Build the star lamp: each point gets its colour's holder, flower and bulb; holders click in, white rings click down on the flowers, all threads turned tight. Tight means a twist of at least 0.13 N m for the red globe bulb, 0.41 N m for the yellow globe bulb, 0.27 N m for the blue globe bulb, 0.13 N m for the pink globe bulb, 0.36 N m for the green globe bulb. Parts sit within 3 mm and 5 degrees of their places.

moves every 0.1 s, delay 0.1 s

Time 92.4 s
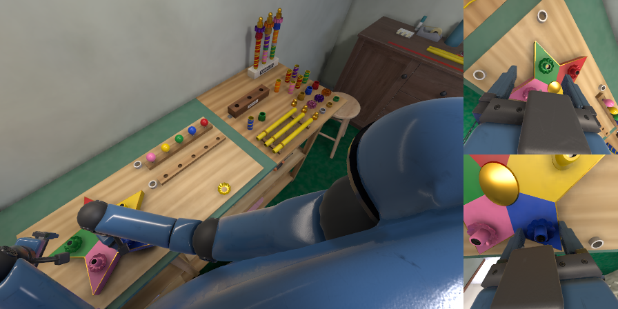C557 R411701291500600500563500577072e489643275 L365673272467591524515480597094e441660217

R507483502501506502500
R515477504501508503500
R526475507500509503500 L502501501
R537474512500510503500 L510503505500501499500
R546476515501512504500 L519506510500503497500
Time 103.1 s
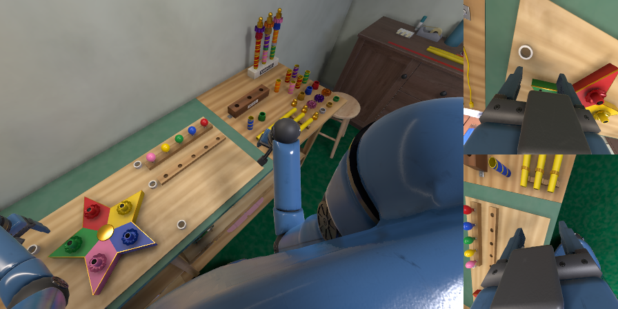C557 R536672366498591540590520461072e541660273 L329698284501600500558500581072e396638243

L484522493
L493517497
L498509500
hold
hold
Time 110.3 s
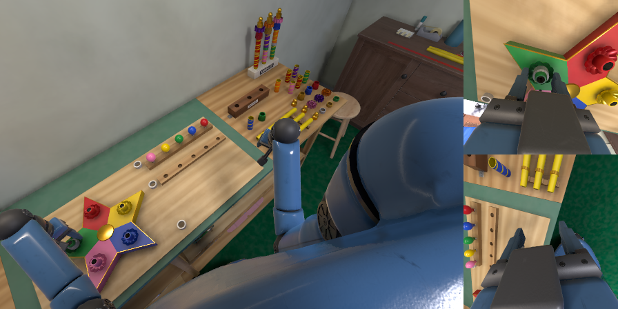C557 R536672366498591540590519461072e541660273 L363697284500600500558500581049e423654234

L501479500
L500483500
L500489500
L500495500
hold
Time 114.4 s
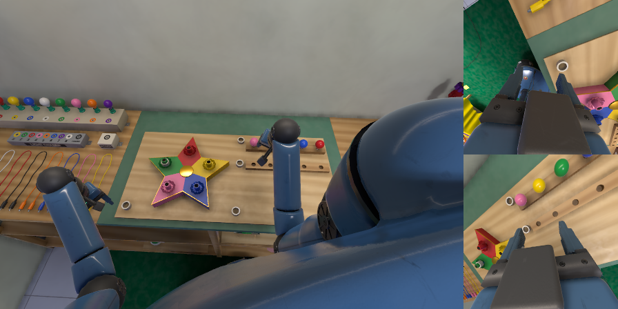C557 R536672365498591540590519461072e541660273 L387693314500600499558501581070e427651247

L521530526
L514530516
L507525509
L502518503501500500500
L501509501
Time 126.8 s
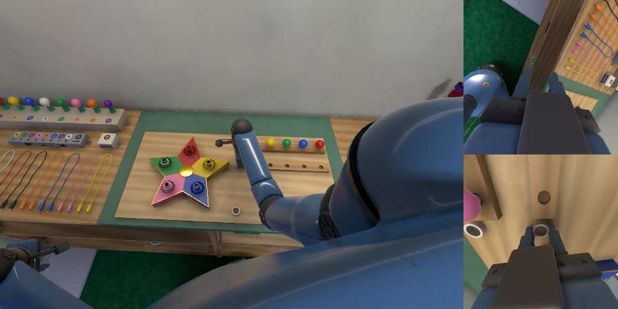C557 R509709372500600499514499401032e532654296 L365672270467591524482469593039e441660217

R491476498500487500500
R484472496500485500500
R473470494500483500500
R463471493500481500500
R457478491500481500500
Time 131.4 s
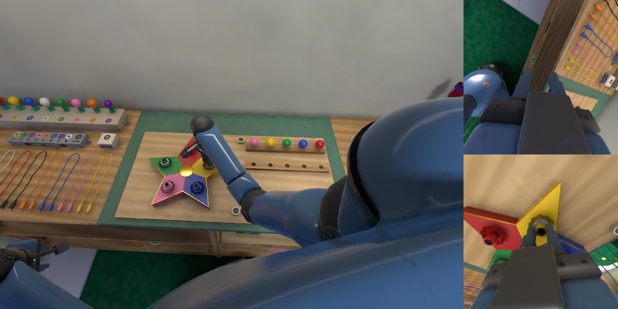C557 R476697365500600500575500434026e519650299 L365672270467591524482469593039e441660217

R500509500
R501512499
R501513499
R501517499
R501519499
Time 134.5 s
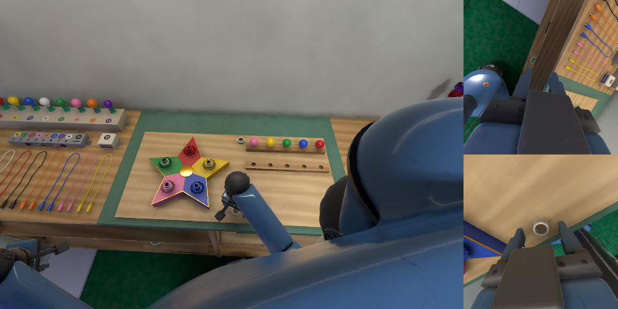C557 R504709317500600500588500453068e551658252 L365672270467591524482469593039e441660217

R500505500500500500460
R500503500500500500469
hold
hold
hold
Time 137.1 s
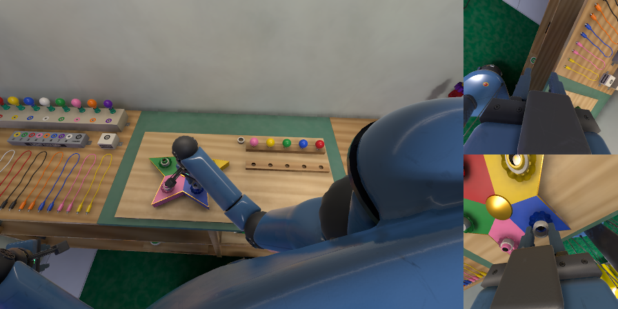C557 R466693337501600499588499453031e521655284 L365672270467591524482469593039e441660217

R500517500
R500515500
R500510500
R500506500
hold
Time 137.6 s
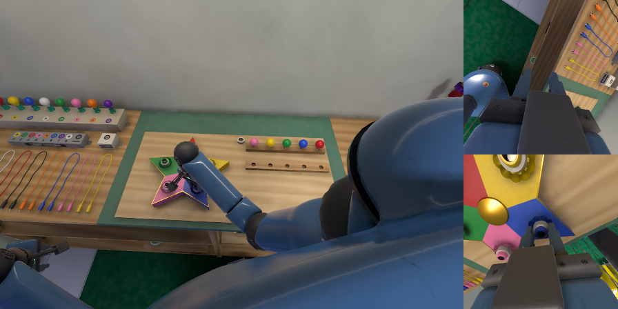C557 R465699338500600499588499453031e522656284 L365672270467591524482469593039e441660217

hold
hold
R501503500500500500510
R500502500500500500509
R500501500
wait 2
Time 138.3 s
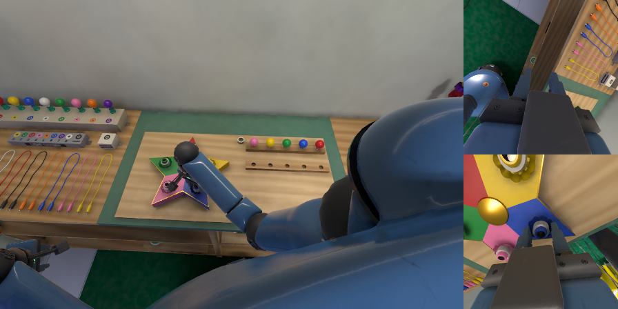C557 R465699338500600499588499453040e522656283 L365672270467591524482469593039e441660217

R500500499
R500496499
R500493499
hold
R500499500
hold
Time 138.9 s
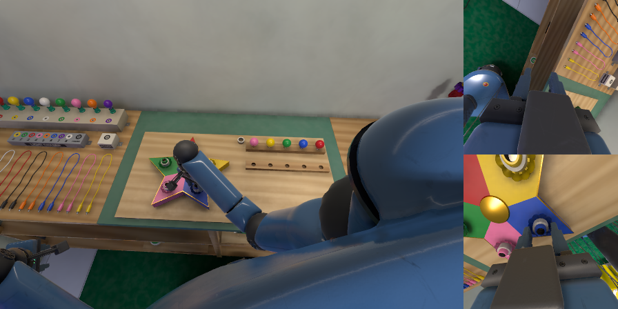C557 R465697337500600500588499453040e522656284 L365672270467591524482469593039e441660217

hold
R500501500500500500485
hold
hold
hold
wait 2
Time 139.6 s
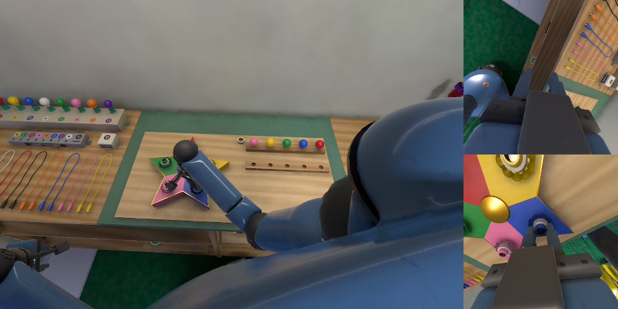C557 R465696337500600500588499453025e522656284 L365672270467591524482469593039e441660217

R500502500
R501506500
R501511500
R501512500
R501514499
R501517499
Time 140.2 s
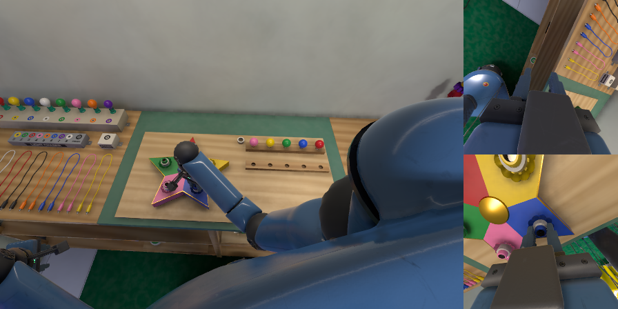C557 R465698338500600500588500453025e521656285 L365672271467591524482469593039e441660218

R501519499
R501519499
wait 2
R501508500499500499540
R500498501499499499540
R501490506499497500540
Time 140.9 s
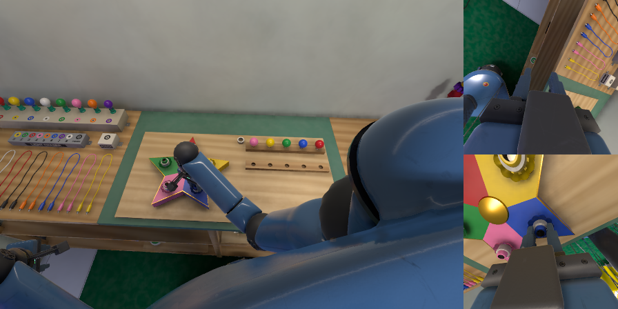C557 R466698337501600500589499454025e522656283 L365672270467591524482469593039e441660217

R502483513500495501540
R505483523500494500536
R509487534500493500500
R513493547500492500500
R517497555500491500500
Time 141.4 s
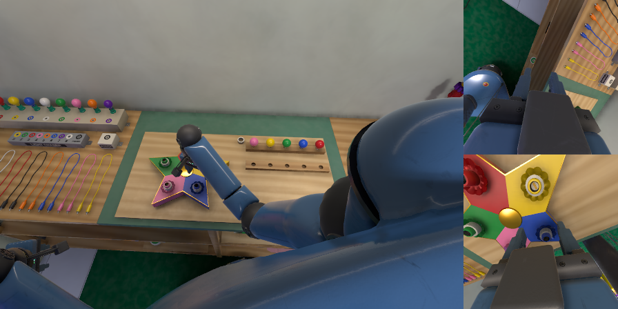C557 R469690354500600499594500465068e518652294 L365672271467591524482469593039e441660217

R522499556500490500500
R526501553501489500500
R530502550501489500500
R534503548501490500500
R538507545501490500500
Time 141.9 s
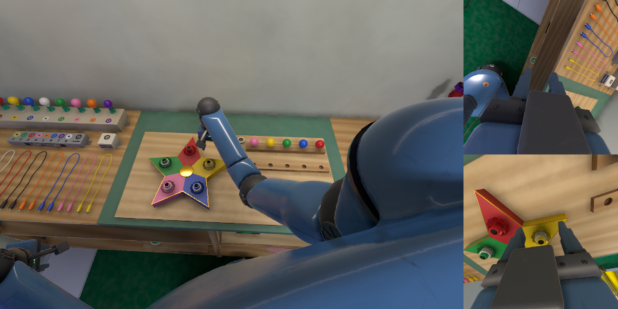C557 R485690383500600499599500484070e519644312 L365672270467591524482469593039e441660217

R541511542500490499500
R542516539500490499500
R542521534501490500500
R536525525501491500500
R528526518501492500500
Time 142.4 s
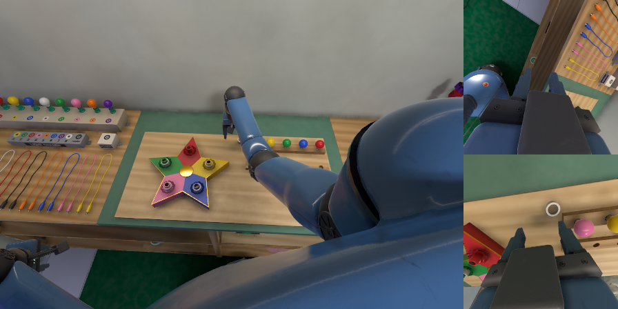C557 R507699402500600499600500503070e526635325 L365672270467591524482469593039e441660217

R516522510501493500500
R507518504501495500500
R502510501501497500500
R500504500
hold
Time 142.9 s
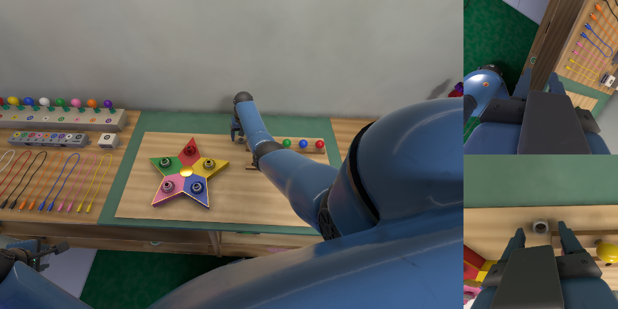C557 R512707405500600500599500512070e528633328 L365672270467591524482469593039e441660217

hold
R500505500500500500460
R500509499500500500460
R500508499500500500460
R500505500
hold
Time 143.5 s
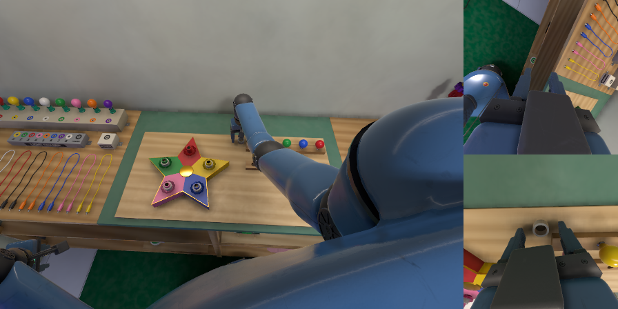C557 R512709405500600500599500512061e528632329 L365672270467591524482469593039e441660217

R500501500500500500469
hold
hold
hold
hold
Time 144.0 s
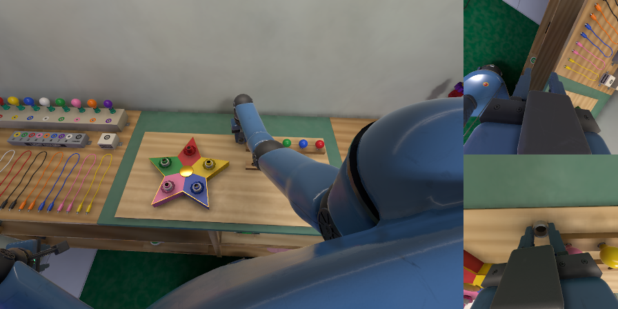C557 R512710405500600500599500512032e528632329 L365672270467591524482469593039e441660217

hold
R498492499
R494483498
R487477495
R479474492
R469474488
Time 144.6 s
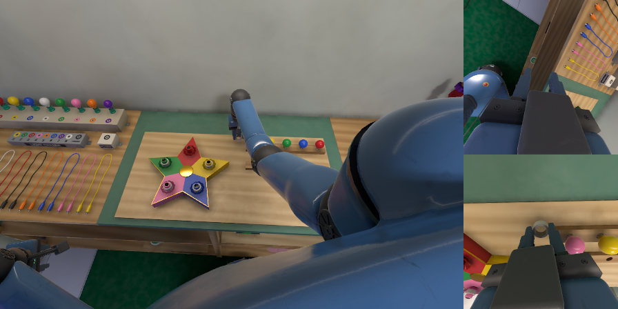C557 R506699403500600500599500512032e526635325 L365672270467591524482469593039e441660217

R459476484
R454480483
R452484483
R451488482
R451492482
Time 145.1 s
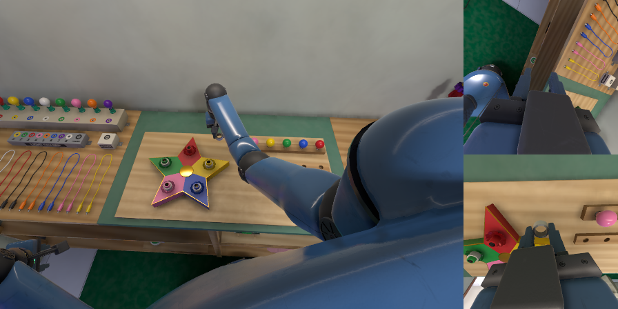C557 R481689394501600500599499512032e515635321 L365672270467591524482469593039e441660217

R450495482
R451498481
R457501484
R465505487
R477509492
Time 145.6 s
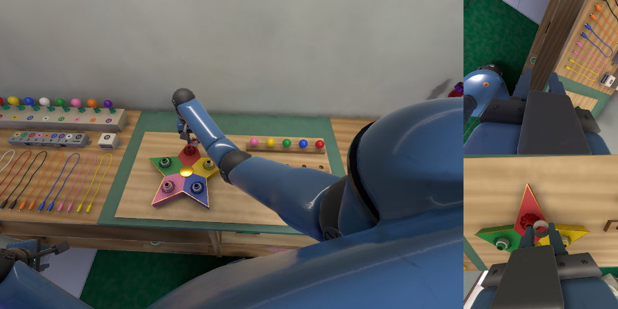C557 R456688384501600500599499512032e502630319 L365672270467591524482469593039e441660217

R488511496
R495507498
hold
hold
R501503500
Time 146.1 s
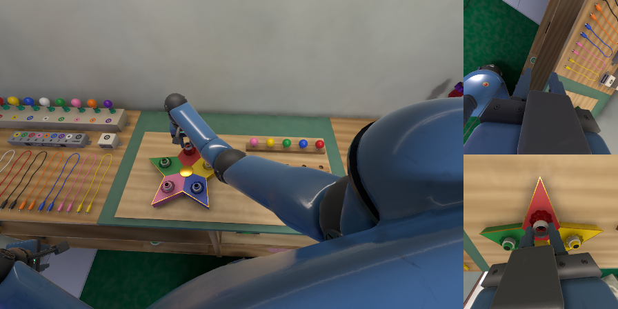C557 R453690383500600500599500512032e500629319 L365672270467591524482469593039e441660217

R501507501
R501511501
R500514501
R500516500
R500516500
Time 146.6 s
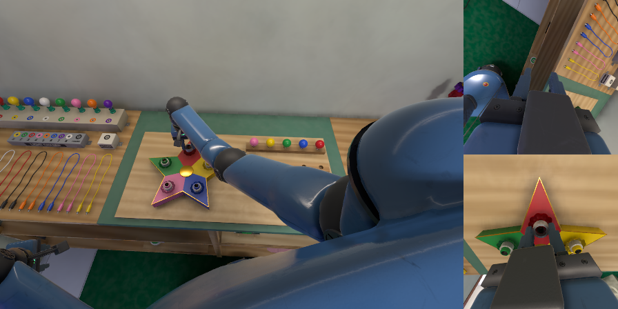C557 R453696383500600500599500512032e500629320 L365672270467591524482469593039e441660217

R500511500
R500506500
hold
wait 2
R500503500500500500510
R500501500500500500508
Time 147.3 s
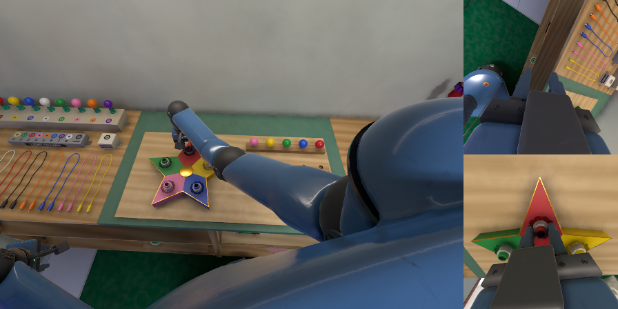C557 R453699384500600500599500512032e500628320 L365672270467591524482469593039e441660217

hold
hold
R501500500
hold
R500497499
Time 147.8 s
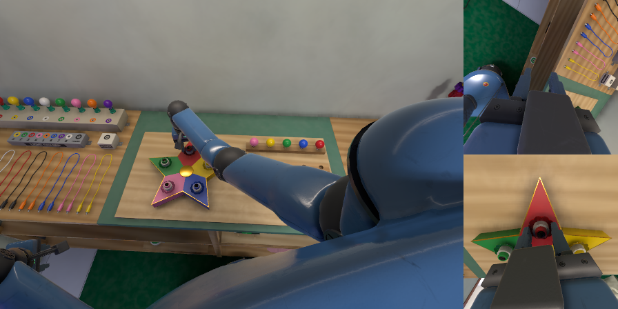C557 R453698383500600500599500512042e500629320 L365672270467591524482469593039e441660217

R499494499
R500496500
hold
hold
hold
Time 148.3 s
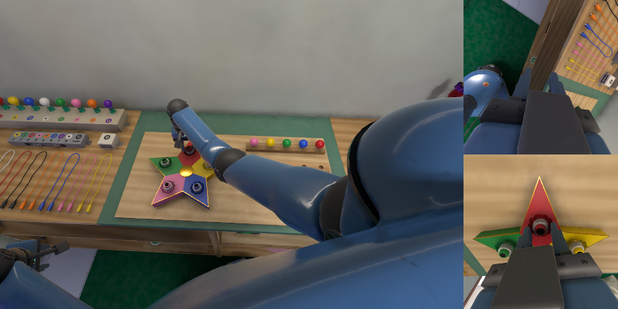C557 R453697383500600500599500512040e500629320 L365672270467591524482469593039e441660217

hold
hold
R500501500500500500485
hold
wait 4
R500504500
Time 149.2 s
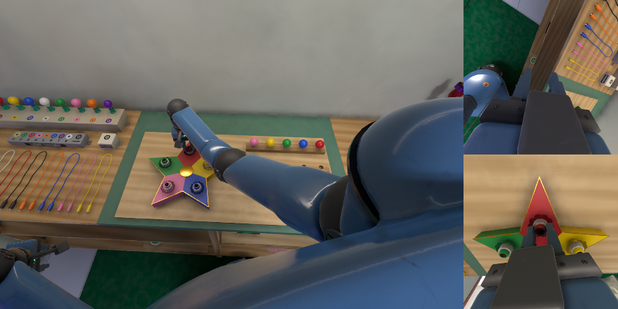C557 R453697383500600500599500512025e500629320 L365672270467591524482469593039e441660217

R500509500
R500513499
R501515499
R501519499
R501523499
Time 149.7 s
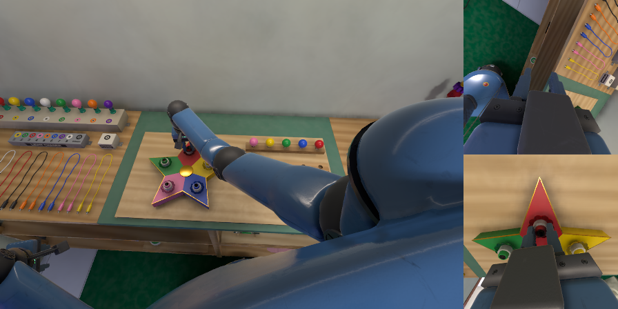C557 R452698385500600501599500512025e499628322 L365672271467591524482469593039e441660219

R501524499
hold
hold
R501511500498500500540
R501498500499499500540
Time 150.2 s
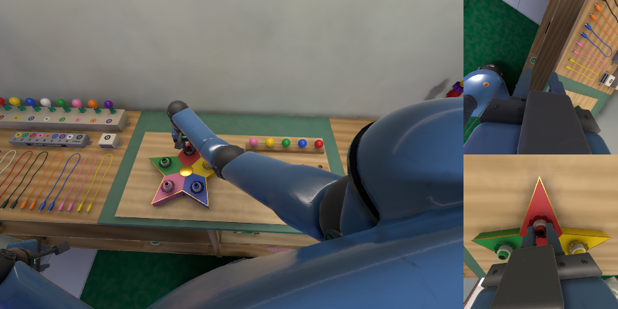C557 R452698385500600500599500512025e499628322 L365672271467591524482469593039e441660218

R505489501500493500540
R512482501500486500540
R524481502500482500530
R535483504500478500500
R546487507500475500500
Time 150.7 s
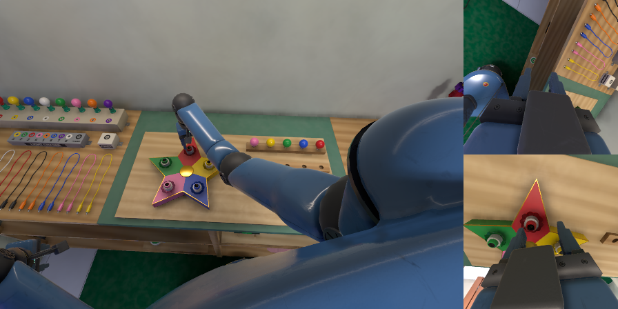C557 R463689385500600500592500538069e506634319 L365672271467591524482469593039e441660218

R554490509500473500500
R557494510500472500500
R558496510500471499500
R559498509500470499500
R558500508500470499500
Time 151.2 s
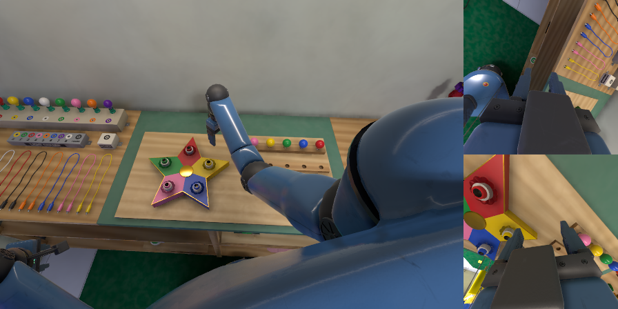C557 R494685390500600500559500581078e522642316 L365672270467591524482469593039e441660217

R558504509500471500500
R557508509500472500500
R549511509500474499500
R539513507500477499500
R525514504500480499500
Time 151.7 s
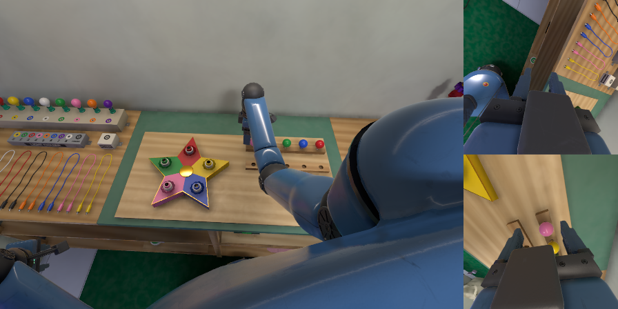C557 R522689394500600500512500599078e534644316 L365672270467591524482469593039e441660217

R513513501500483499500
R505508500500491500500
R501503500500497500500
hold
R500501500
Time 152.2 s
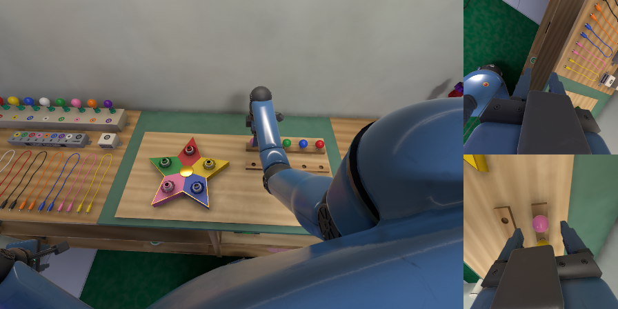C557 R526693395500600500496500600078e535644316 L365672270467591524482469593039e441660217

R500504500500501500460
R500517499501501500460
R500528499501500500460
R500525499500500500460
R500514500500500500471
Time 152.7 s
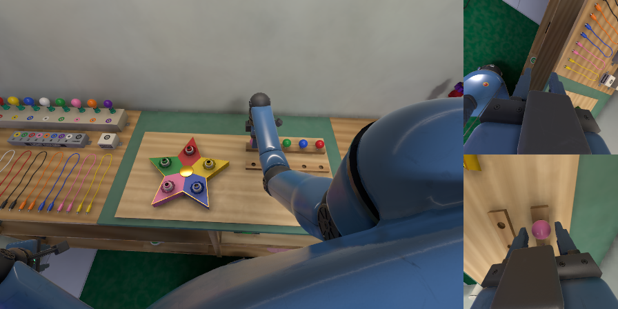C557 R526701394500600500497500600042e535645315 L365672270467591524482469593039e441660217

R500506500
R500505500
hold
hold
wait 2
R500498500
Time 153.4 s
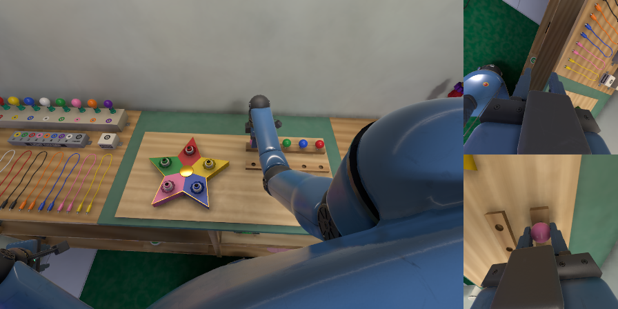C557 R526702395500600500497500600037e535644316 L365672271467591524482469593039e441660217

R499489500500499500500
R498477500500493500500
R496468497500486500500
R487463491500480500500
R476464485500477500500
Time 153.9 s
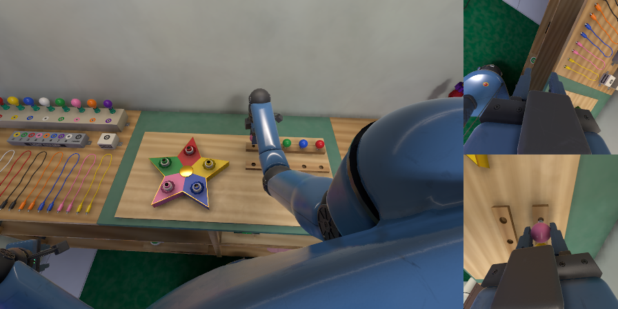C557 R524690394500600501482499598037e534645314 L365672270467591523482469593039e441660217

R465474478500475500500
R457486473501473500500
R453496471502471501500
R452500471503469501500
R451501471503468501500
